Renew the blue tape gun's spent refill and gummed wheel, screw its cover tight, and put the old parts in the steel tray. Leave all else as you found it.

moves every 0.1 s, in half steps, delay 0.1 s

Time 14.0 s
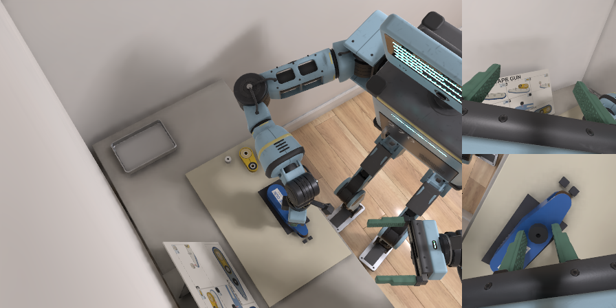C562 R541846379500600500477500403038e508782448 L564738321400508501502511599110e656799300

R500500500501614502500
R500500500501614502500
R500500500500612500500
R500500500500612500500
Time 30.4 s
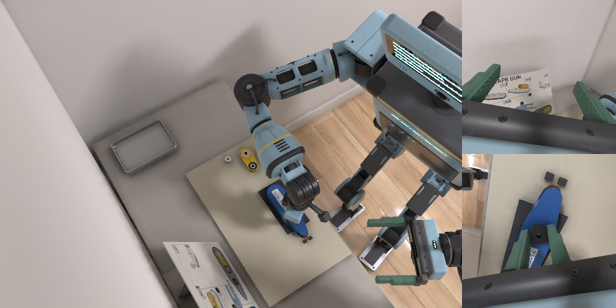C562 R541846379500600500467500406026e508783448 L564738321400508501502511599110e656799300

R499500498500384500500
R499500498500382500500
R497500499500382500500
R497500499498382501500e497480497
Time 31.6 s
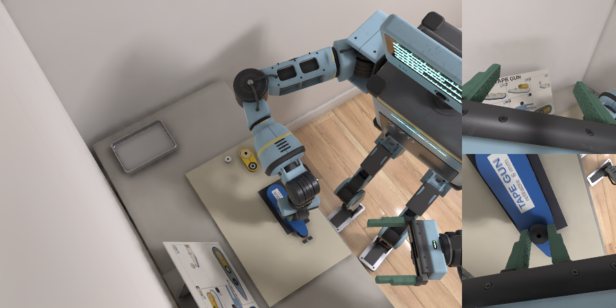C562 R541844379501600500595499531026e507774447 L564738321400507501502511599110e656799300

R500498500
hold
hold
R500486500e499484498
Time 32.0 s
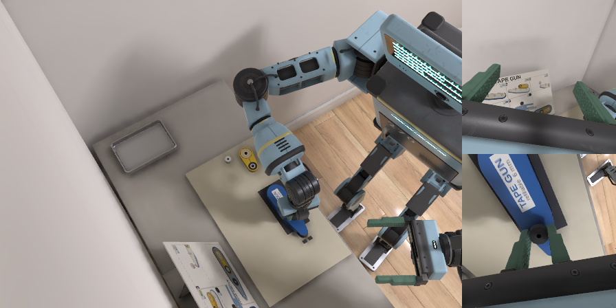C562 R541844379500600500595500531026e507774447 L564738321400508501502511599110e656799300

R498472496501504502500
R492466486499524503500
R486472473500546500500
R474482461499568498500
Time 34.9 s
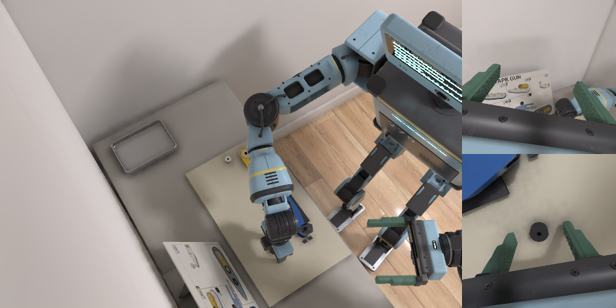C562 R526851356499600500541500409070e514780430 L564738321400508501502511599110e656799300

R507424515501522493500
R510438533503544488500
R517464547504562480500
R518484554503572477500
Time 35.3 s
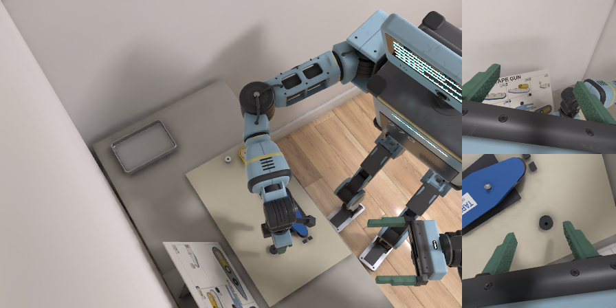C562 R527837361506600500519499402070e511774435 L564738321400507501502511599110e656799300

R518496555501574478500
R517500558498574477500
R519500557494574476500
R519502557491576480500e488508604
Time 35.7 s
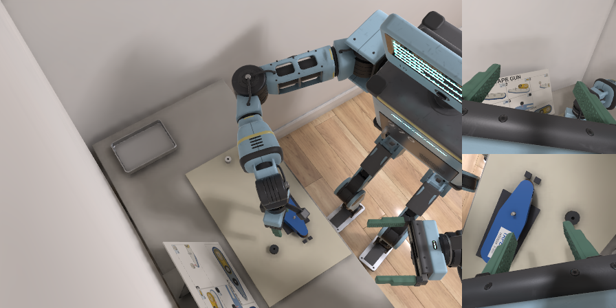C562 R531836373521597492465500406070e507776450 L564738321400507501502510599110e656799300

R518504555489574481500e495504605
R515508553486570484500
R514514546487562486500
R510526531491538491500
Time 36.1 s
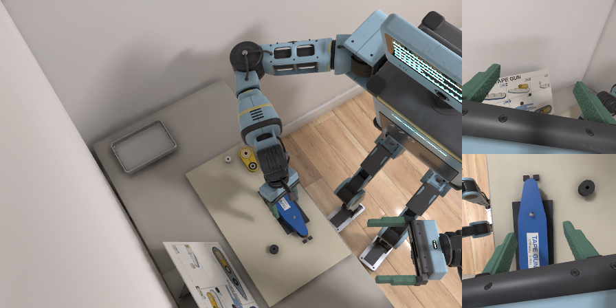C562 R535837384523593471422500438070e506778473 L564738321400507501502511599110e656799300

R504534514497516497500
R501524502
R500510500500502500500
hold
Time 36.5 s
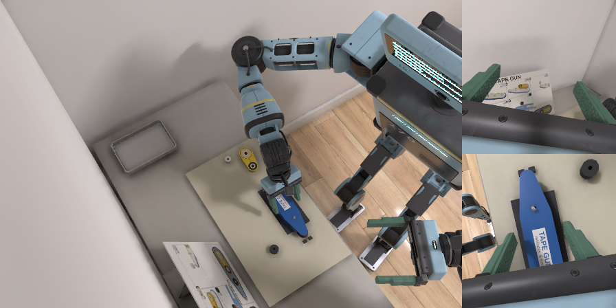C562 R536842387522591465415500448070e507781481 L564738321400508501502510599110e656799300

hold
R502520499
R506540499501498502500
R506544499
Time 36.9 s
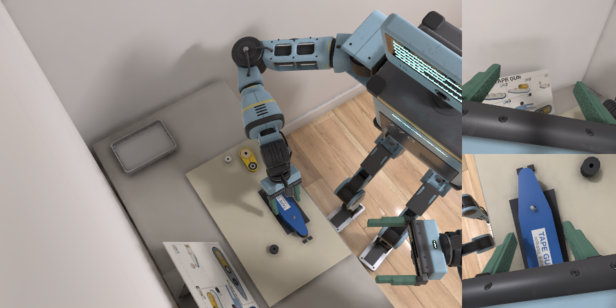C562 R537847387521591465415500448070e507783480 L564738321400508501502511599110e656799300

R503534501
R500520500
hold
hold
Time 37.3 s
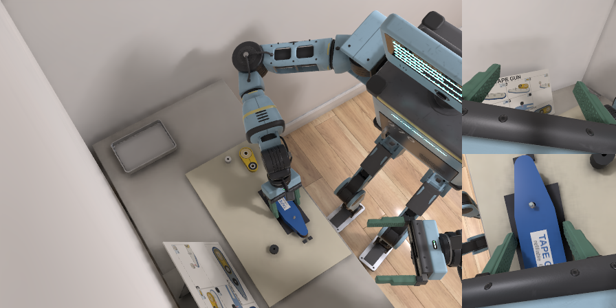C562 R537851387521591465415500447070e508785480 L564738321400508501502511599110e656799300

hold
R498500501500500500460
R498500501500500500460
R500500500500500500460
R502500499500500500460
R500500500500500500490
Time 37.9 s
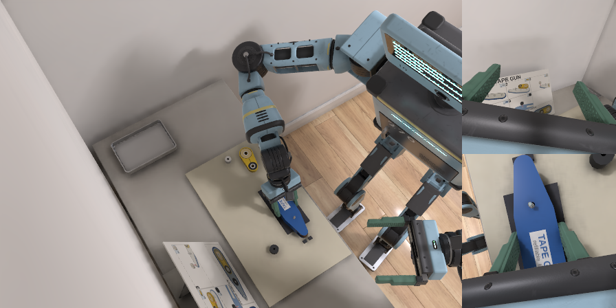C562 R537851387521591465415500447055e508785480 L564738321400508501502511599110e656799300

R500500500500500500490
R500492500500500500490
R500480500
R497462499
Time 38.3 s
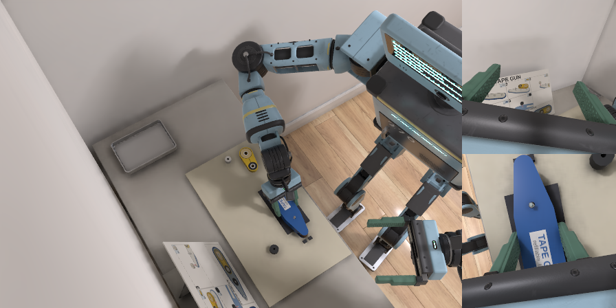C562 R537850387521591465415500447055e508785480 L564738321400508501502511599110e656799300

R490444498
R464440494e494466505
R425452490499500498500
R395474486499502498500
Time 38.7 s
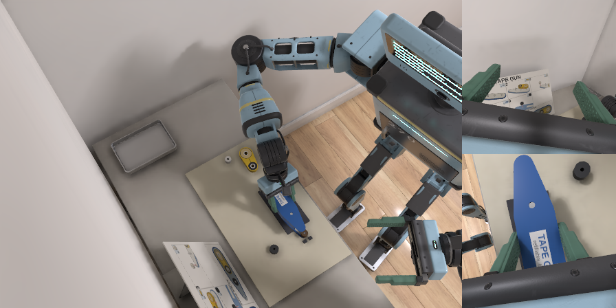C562 R532839386521591465415500447055e507780481 L564738321400507501502511599110e656799300

R383494485
R394520484
R416548490
R447564493
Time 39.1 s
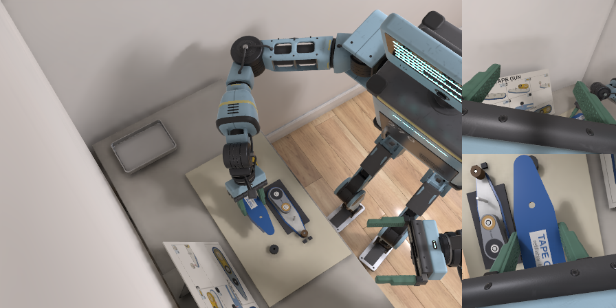C562 R509840383522591465415501448055e506779479 L564738321400508501502511599110e656799301

R477560497
R496548500
R501532502501502502500
R501516502
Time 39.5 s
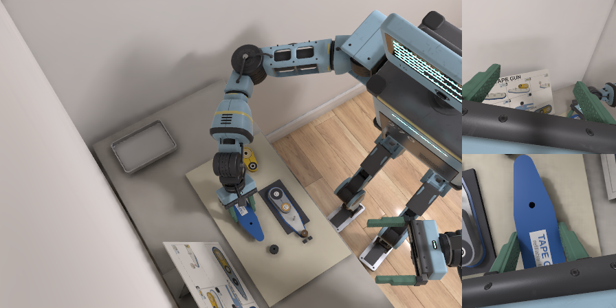C562 R504852382522591465415501448055e507784475 L564738321400508501502511599110e656799301

R500506500
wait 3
R502504499
R502506499
R500500500
hold
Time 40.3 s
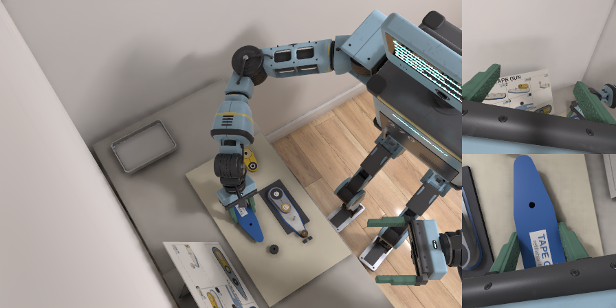C562 R504853382521591465414500449055e507785475 L564738321400507501502511599110e656799301

hold
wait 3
R502500499500500500514
R503500501498498501513
hold
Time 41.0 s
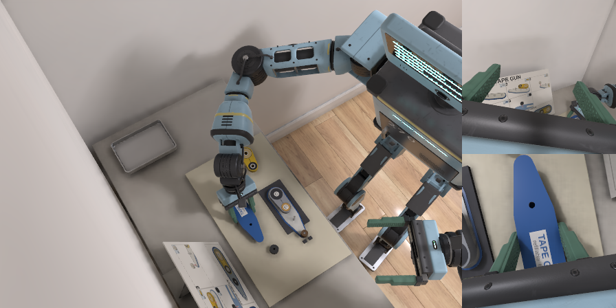C562 R504853382521591465414500448064e507785475 L564738321400508501502511599110e656799301

R498500501500500500500
hold
R500486500
R502466499
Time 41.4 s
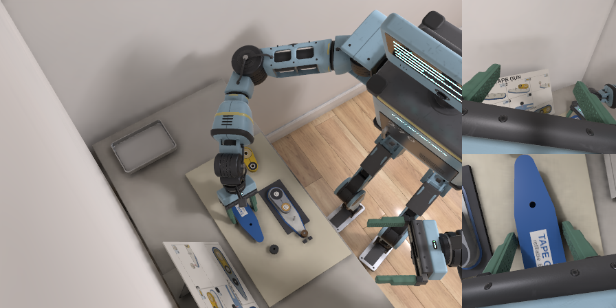C562 R504853382521591465415500448068e507785475 L564738321400508501502511599110e656799301

R511440506
R530424517497500499500
R558436535
R586466553497500497500
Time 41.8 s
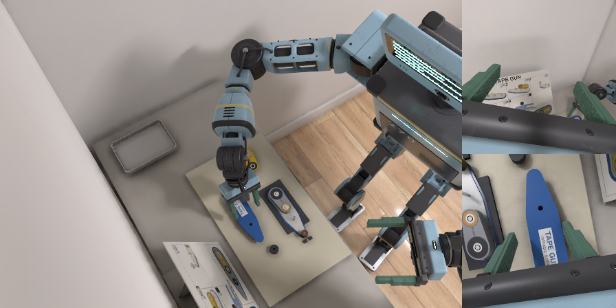C562 R508840385521591464414499448068e507779482 L564738321400507501502511599110e656799301

R598494561496498495500
R594510558
R569526541
R533538520499500498500e507504515
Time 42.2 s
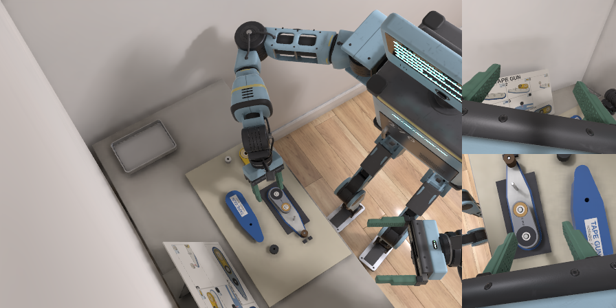C562 R526838396522590462415499448068e510778493 L564738321400507501502511599110e656799301

R509532505
R500514500
hold
hold
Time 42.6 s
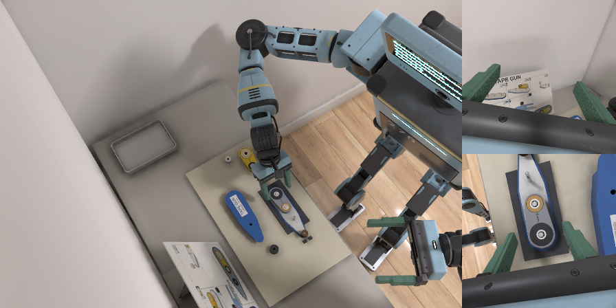C562 R530844398523590462415500448068e511779495 L564738321400508501502510599110e656799301

R499516498500498500490
R498532496
R501536497
R500528500
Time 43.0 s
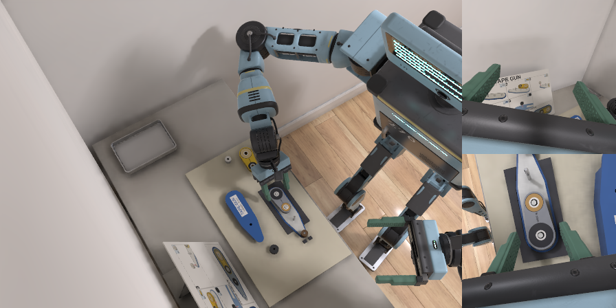C562 R530847398524590462415500447058e511780494 L564738321400508501502511599110e656799301

R501518502
hold
hold
hold
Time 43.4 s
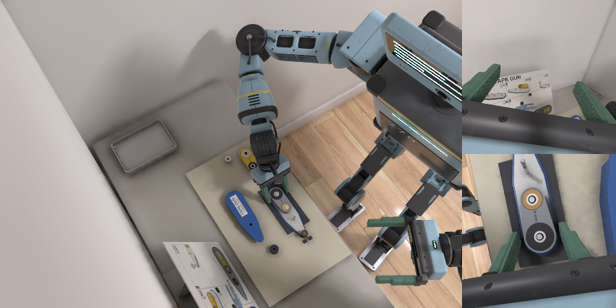C562 R530851398523589462415500447058e511782494 L564738321400508501502511599110e656799301

R500500500500500500460
R500500500500500500460
R500500500500500500460
R500500500500500500460
R500500500500500500490
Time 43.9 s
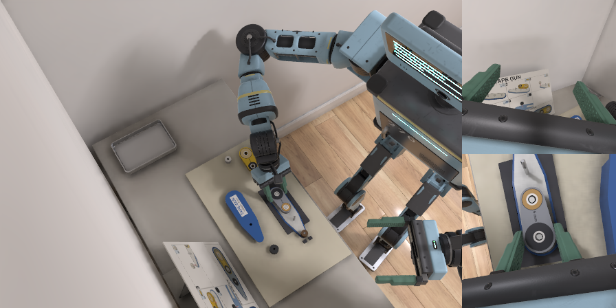C562 R530851398523589462415500447044e511782494 L564738321400508501502511599110e656799301

R500500500500500500490
R500492500500500500490
R499480498
R497460499
R496440502
R475434509500512500500
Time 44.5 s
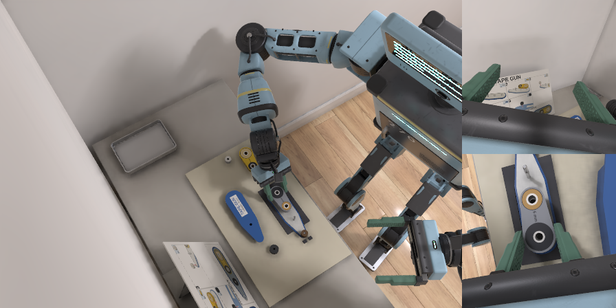C562 R530847398523589462415500447044e511781494 L564738321400508501502511599110e656799301

R443440524502528499500
R414456539501540497500
R397476544500546500500
R393494546498548501500
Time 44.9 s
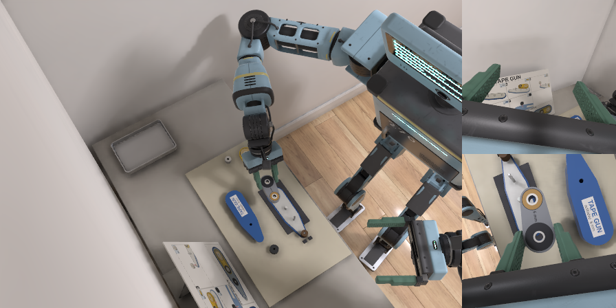C562 R519834403517590459407500463044e513774502 L564738321400507501502511599110e656799301

R392498547498548501500
R392500549500548500500
R394500548501548502500
R394500548501550502500
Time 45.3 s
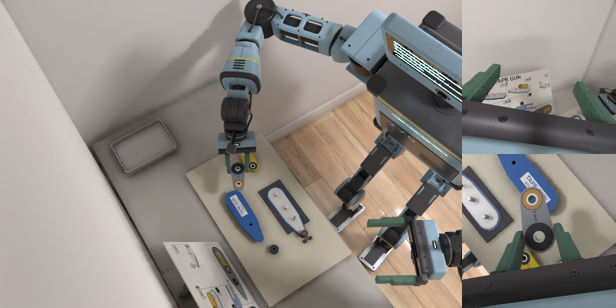C562 R493834414500590455400501502044e518771511 L564738321400508501502511599110e656799301

R393498546501550502500
R392498547501548502500e497492499
R394500548500548500500
R394498548498548501500
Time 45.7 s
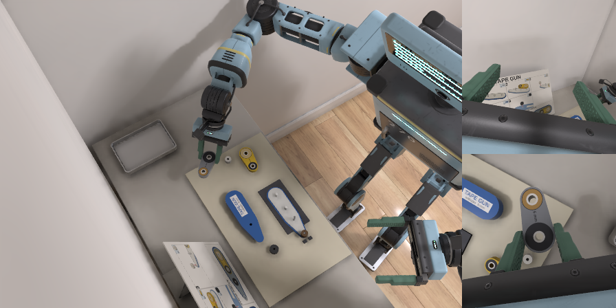C562 R473834422485590459406500534044e518770512 L564738321400507501502511599110e656799300

R393498546501550502500
R393500546501550502500
R395500545501548502500
R396502547501548502500
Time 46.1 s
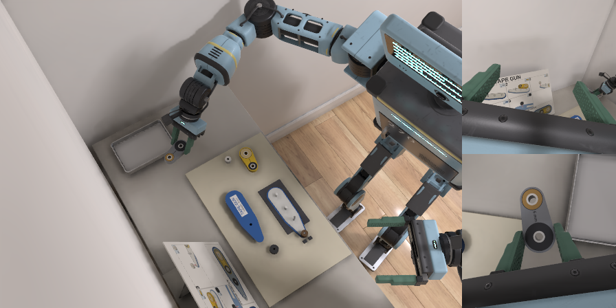C562 R450833432471590466424500565044e516771509 L564738321400508501502511599110e656799300

R395504545501548502500
R403520542501544502500
R419544534501538502500
R447558524501526502500
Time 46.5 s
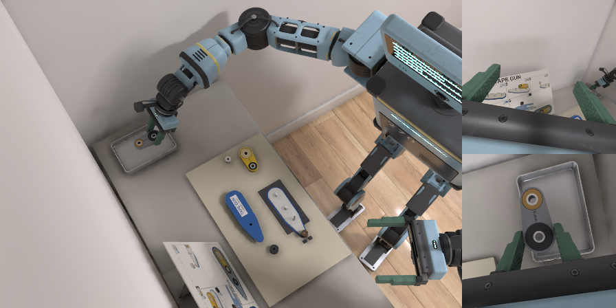C562 R428835442461590478451500587044e511774499 L564738321400508501502511599110e656799300

R476558511501512502500
R495540502
R502520499
hold
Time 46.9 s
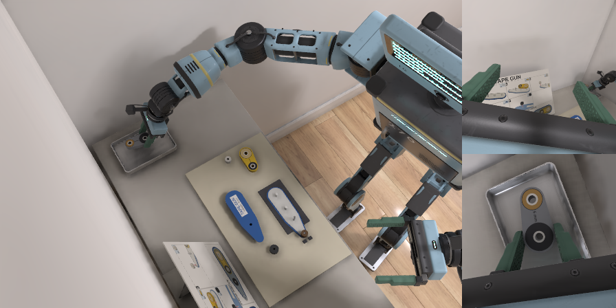C562 R421846445458589483462500593044e509779491 L564738321400508501502511599110e656799300

hold
hold
R500514500
R500528500e499504487
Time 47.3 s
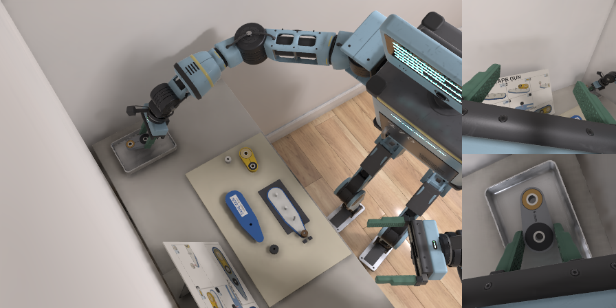C562 R421847445458589483462500592044e509779491 L564738321400508501502511599110e656799300

R500534500
R499528498
R502520499
R500506500
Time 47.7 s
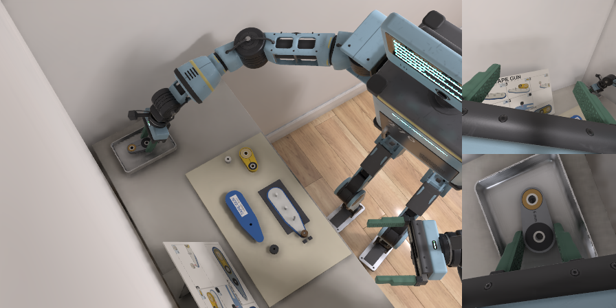C562 R421854445459589483462500592044e509781489 L564738321400508501502511599110e656799301

hold
hold
hold
R500504500
R500508500
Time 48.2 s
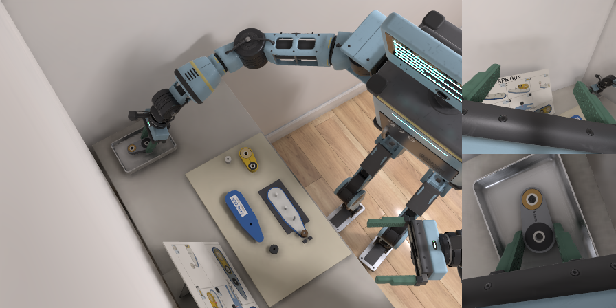C562 R421854445459589483462500592044e509781488 L564738321400508501502511599110e656799301

R498512501
R498512501
R500500500
hold
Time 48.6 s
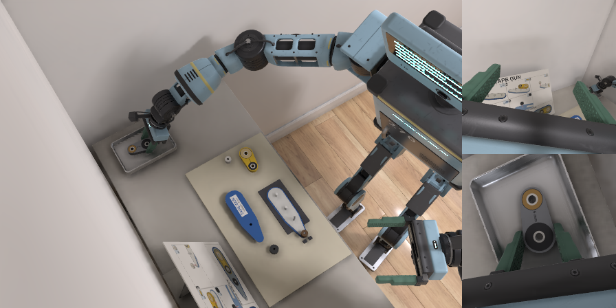C562 R421856445459589483462500592044e509782487 L564738321400507501502511599110e656798301

hold
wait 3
R500500500500500500514
hold
hold
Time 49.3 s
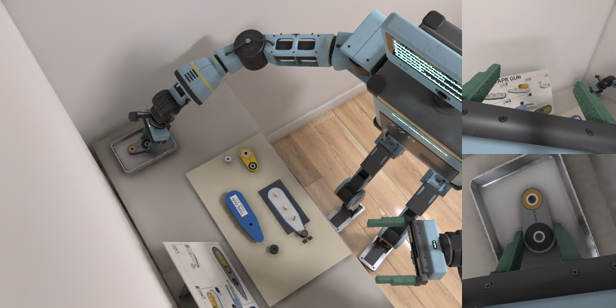C562 R421856445459589483462500592047e509782488 L564738321400508501502511599110e656799301

hold
hold
R500488500
R500468500
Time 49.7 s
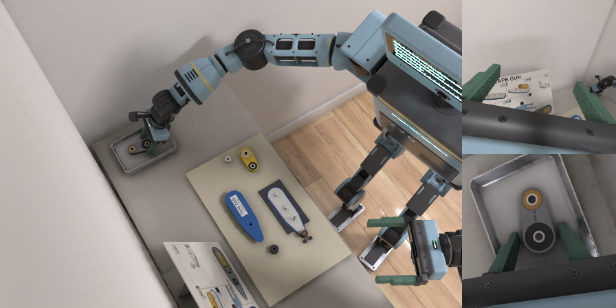C562 R421855445459589483462500592058e509782488 L564738321400508501502511599110e656799301

R504440498497498499500
R511416500499494498500
R536414497499482498500
R567434492499464498500
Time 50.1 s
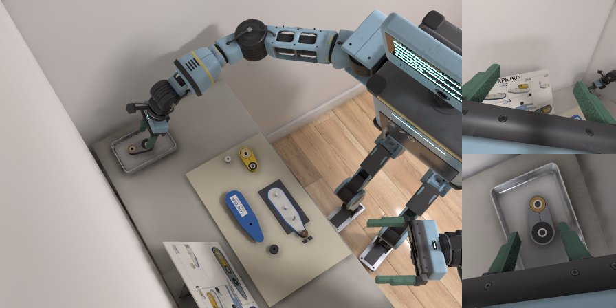C562 R423841445459589481459500591058e510777493 L564738321400507501502511599110e656799301

R588462491501452497500
R599484490501446497500
R602498489501444497500
R604502488501442497500
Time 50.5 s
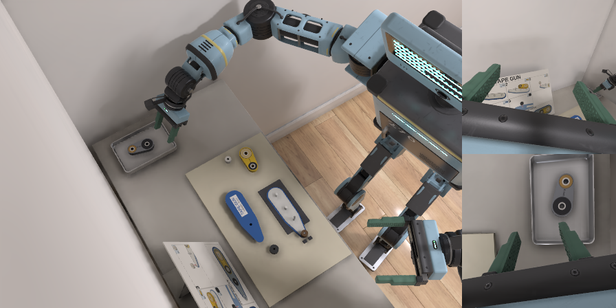C562 R442834443469590469430500571058e516771508 L564738321400507501502511599110e656799301

R603502486504442498500
R602502489504444498500
R602502489501444497500
R604504488501444497500
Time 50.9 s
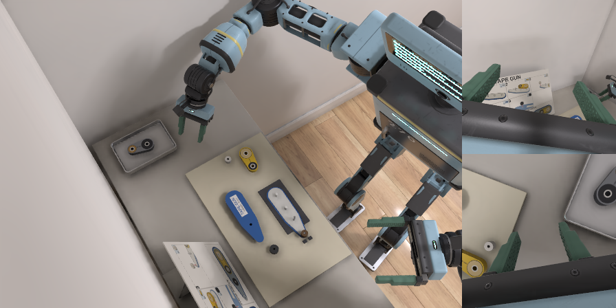C562 R464833441484591461407499537058e522767518 L564738321400507501502511599110e656799301

R604504488502442499500
R604502488504442498500
R602504489504444498500
R602508487502444499500
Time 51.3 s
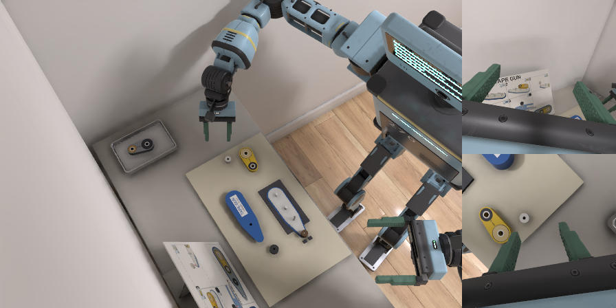C562 R486833439501592460400499496058e526764523 L564738321400507501502511599110e656799301

R594522488502448499500
R579540491502458499500
R552552494502472499500
R523552498
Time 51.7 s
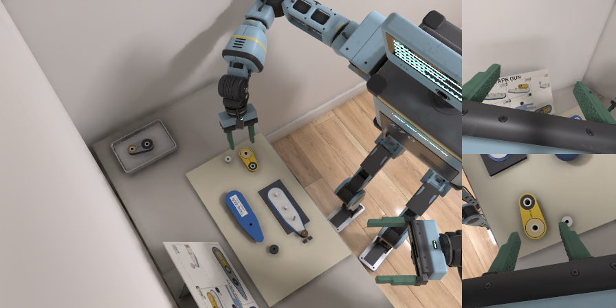C562 R504839437514592464407499462058e527764524 L564738321400508501502511599110e656799301

R504538500
hold
R500504500500500500500
hold
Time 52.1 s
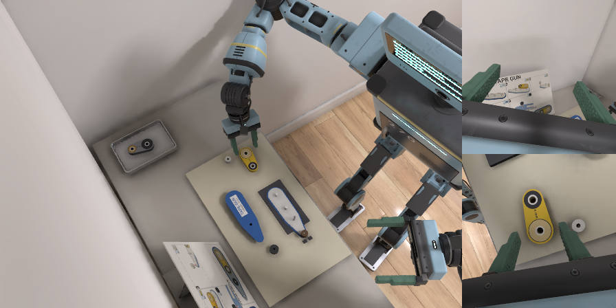C562 R506846437515592464409500459058e526766522 L564738321400508501502511599110e656799301

hold
R500510496500498500500
R503526492502496499500
R503536492
R502534495
